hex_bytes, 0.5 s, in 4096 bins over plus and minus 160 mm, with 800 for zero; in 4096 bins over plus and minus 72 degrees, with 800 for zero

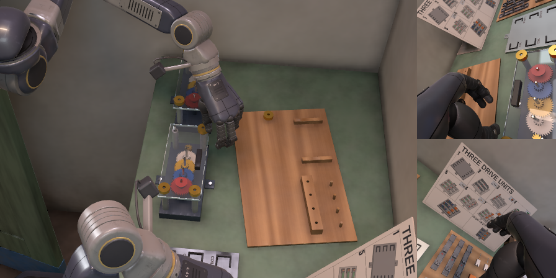R 4 861 395, 0 100 0, 100 0 -9, 96, tips 15 -12 123, 21 106 124, 4 106 125, -13 107 122, -28 104 102. L 28 1046 879, 0 100 0, -56 0 83, 34, tips 15 -22 125, 24 -71 125, 6 -71 126, -10 -40 66, -22 -39 59. Base. Camera 1166, 1 77 64, 100 -1 0

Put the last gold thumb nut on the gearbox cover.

80580280080080080000080080080080080080080080080080080080080080080024F9728807F98015F9A52800800800800800800800800800800800800800800800800800800
